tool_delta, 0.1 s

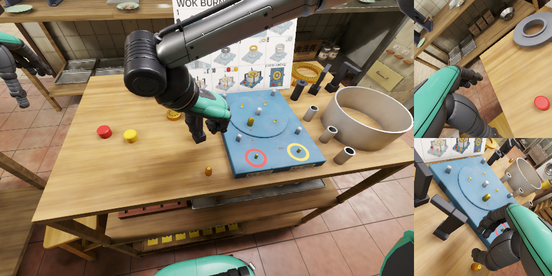R 4 318 278, -1 100 -2, 86 2 51, 25, tips 15 27 124, 23 67 126, 6 67 125, -10 40 66, -21 39 60. L -374 243 336, 0 100 0, 18 0 -98, 96, tips 15 12 123, 21 -106 124, 4 -106 125, -13 -107 122, -28 -104 102. Base. Head -10 42. Camera 421, 2 78 62, 100 -3 0

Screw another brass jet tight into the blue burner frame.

R495499496500499472520t500489500i500510500m500511500r500500500l500500499 L501500500 B500500500
